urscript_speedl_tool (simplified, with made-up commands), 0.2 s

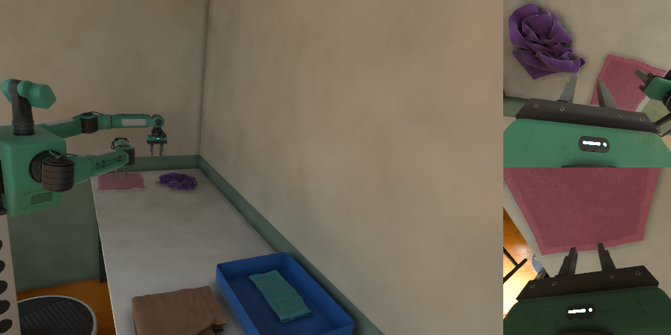R -688 824 1997, -1 100 0, 92 1 38, 40. L -503 689 2088, 0 100 -1, -89 -1 -45, 40. Base. Camera 889, 3 32 95, 99 -11 0

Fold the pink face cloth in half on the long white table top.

right: speedl(in_tool([0.024, -0.002, 0.014, -0.01, -0.01, 0.02]), a=5)
right: rq_move(162)
left: speedl(in_tool([-0.003, 0.001, -0.002, 0.01, -0.01, 0.02]), a=5)
left: rq_move(162)
set_base([0.000, 0.000, 0.00])
